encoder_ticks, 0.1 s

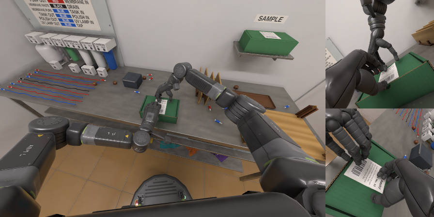R joints 70 22 -64 70 82 -74 -32, 550 -64 89, -8 -11 -99, 29 95 -13, 45, tips 15 17 124, 21 77 125, 4 78 125, -13 77 121, -27 80 109. L joints 68 27 -108 117 -29 -78 102, 468 -18 97, 68 -22 -70, -66 22 -72, 25, tips 15 -27 125, 21 -67 125, 4 -67 125, -13 -67 122, -27 -69 109. Torso joints 292. Base. Head -5 48. Camera 89 -7 578, 63 -6 -77, -9 -100 0
2844,2302,1321,2846,2985,1206,1682,45,15,17,124,21,77,125,4,78,125,-13,77,121,-27,80,109,2818,2352,824,3377,1718,1157,3214,25,15,-27,125,21,-67,125,4,-67,125,-13,-67,122,-27,-69,109,292,0,0,2048,1989,2595

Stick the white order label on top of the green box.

2844,2309,1321,2872,2987,1189,1715,49,15,17,124,21,77,125,3,85,128,-13,78,121,-27,80,109,2805,2352,820,3382,1703,1148,3214,31,15,-23,124,21,-70,125,4,-70,125,-12,-70,122,-27,-72,109,292,0,0,2048,1989,2596
